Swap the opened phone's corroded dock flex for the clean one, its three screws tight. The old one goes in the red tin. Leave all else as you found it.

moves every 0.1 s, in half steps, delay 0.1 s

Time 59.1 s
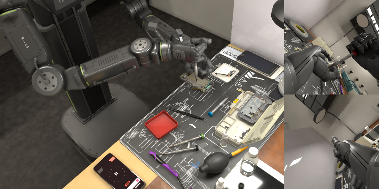C549 R531634419587491549549495413000t546584565i519539548m504538545r489535539l476538555e410647402 L522662411469487406405501531012t515478591i515443592m506463562r492466555l482467550e469664519

L511504541
L507502523
hold
hold
hold
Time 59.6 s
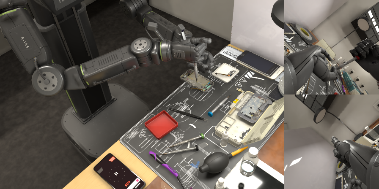C549 R531634419587491549549495413000t546584565i519539548m504538545r489535539l476538555e410647402 L524663419469487406405501531012t515478591i515443592m506463562r492466555l482467550e468664523

R504502502500502500500 L518500502514498496500
R508504501 L537500504527498493500
R516510500500504502500 L547502503525496493500
R520514500500506504500 L547506503515496494500
R526518499500506504500 L544506497506494497500
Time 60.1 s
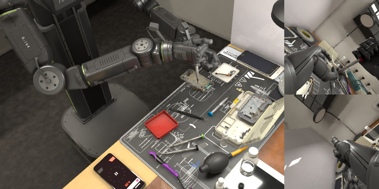C549 R532635419587491548548495412000t546584565i519539548m504538545r489535539l476538555e411648403 L529664419470498405405500530012t515478591i515443592m506463562r492466555l482467550e479661529

R530522497501508506500 L545508493e521498475
R536526496501508506500 L551506490500496500500e520498465
R540528495499510508500 L555508490500496500500e522498461
R540530497499510508500 L557506487500494500500
R538528498501510506500 L555506488
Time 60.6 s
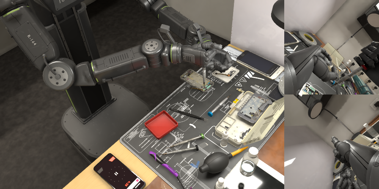C549 R541641418590495543542497410000t546584565i519539548m504538545r489535539l476538555e419647410 L541666417473500404404501527012t515478591i515443592m506463562r492466555l482467550e485660523

R534526498501510506500 L549506486500494500500
R530522499501508506500e536484516 L539508486500494500500
R524518499500508504500e533480504 L528508483500494500500
R520516498500506504500e528478501 L518506480502494500500
R516514498e524482501 L512506479502492500500
